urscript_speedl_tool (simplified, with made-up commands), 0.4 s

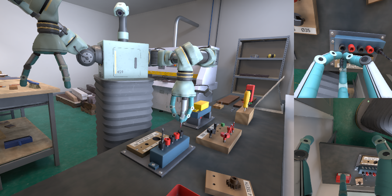R -310 74 531, 0 100 0, 90 0 44, 142, tips 0 -82 147, 71 41 147, -71 41 147. L 141 209 589, 0 100 0, -10 0 -99, 3, tips 0 8 146, 9 -5 146, -9 -5 146. Base. Camera 345, 1 22 98, 100 -3 0

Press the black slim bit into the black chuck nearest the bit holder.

right: speedl(in_tool([0.000, 0.001, -0.001, 0.00, 0.00, 0.00]), a=5)
right: rq_move(0)
right: set_thumb([0.000, 0.000, 0.000])
right: set_index([0.000, 0.000, 0.000])
right: set_middle([0.000, 0.000, 0.000])
left: speedl(in_tool([0.002, 0.000, 0.002, 0.00, 0.00, 0.00]), a=5)
left: rq_move(254)
left: set_thumb([0.000, 0.000, 0.000])
left: set_index([0.000, 0.000, 0.000])
left: set_middle([0.000, 0.000, 0.000])
set_base([0.000, 0.000, 0.000])
